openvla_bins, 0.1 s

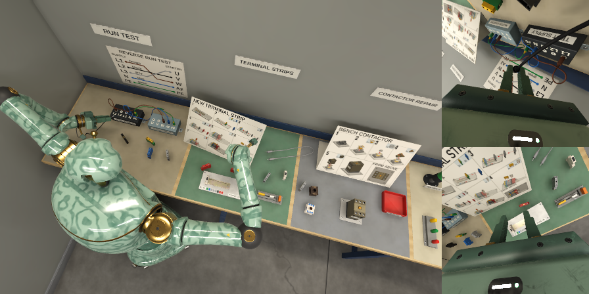R 80 42 1196, 6 5 100, 82 56 -8, 34. L -608 -155 1406, 76 -18 63, -62 -50 61, 12. Base. Camera 1415, 4 -41 -91

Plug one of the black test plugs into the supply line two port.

128 128 128 128 128 128 79 129 123 130 117 130 103 0 128 128 128
